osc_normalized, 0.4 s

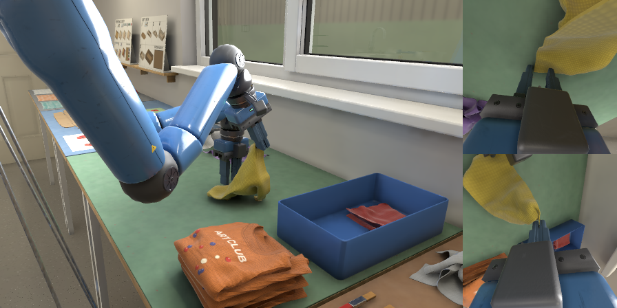R 571 5 947, 45 -1 -89, 89 0 45, 2. L 573 157 798, -5 0 -100, -99 -16 5, 30. Base. Camera 41 -688 1209, 51 80 -32, 84 -54 0

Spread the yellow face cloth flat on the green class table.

[0.000, 0.000, 0.000, 0.000, 0.000, 0.000, 0.98, 0.002, 0.000, -0.012, 0.000, 0.000, 0.000, 0.36, 0.000, 0.000, 0.000]
